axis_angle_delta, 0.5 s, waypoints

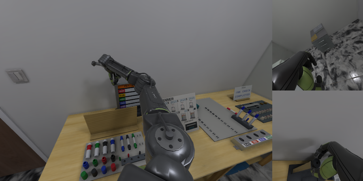R 499 -657 327, -1 -1 -100, 15 -99 0, 34, tips 15 22 124, 24 72 126, 6 71 125, -10 40 65, -22 40 58. L 520 566 351, -2 -3 -100, -66 -75 4, 19, tips 17 -23 106, 17 -71 108, 6 -44 74, -10 -40 66, -21 -39 60. Base. Head -66 31. Camera 60 -82 678, 34 -78 -52, -92 -40 0

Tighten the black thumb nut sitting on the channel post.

right position: -0.1 0.1 0.1; rotation: 0.01 0.00 1.00 52.4; gripper: 3.4; thumb: 0.0 -0.1 0.0; index: 0.0 0.0 0.0; middle: 0.0 0.1 0.0; ring: 0.0 0.0 0.1; little: 0.1 -0.1 0.1
left position: 0.0 0.0 0.0; gripper: 2.0; thumb: 0.0 0.0 0.0; index: 0.0 0.0 0.0; middle: 0.0 0.0 -0.1; ring: 0.0 -0.1 -0.1; little: 0.0 0.0 0.0
base: 0.0 0.0 0.0
head: 0.1 0.0
